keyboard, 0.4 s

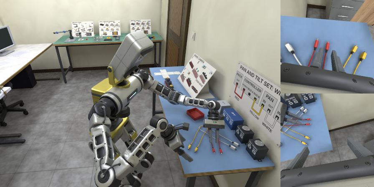R 202 653 589, 64 77 3, 5 0 -100, 110. L 415 780 760, -9 73 -67, -99 0 13, 24. Base. Camera 1627, -1 51 86, 100 2 0

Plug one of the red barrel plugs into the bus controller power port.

L> a4 f23 s21
